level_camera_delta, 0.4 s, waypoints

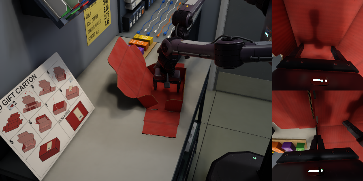R 96 825 1305, -49 87 10, -19 0 -98, 3. L 141 874 1185, 6 95 31, -98 0 17, 96. Base. Camera 891, 0 60 80, 100 1 0

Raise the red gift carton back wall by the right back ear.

R539523491499498491497 L499515499500499500502 B500500500
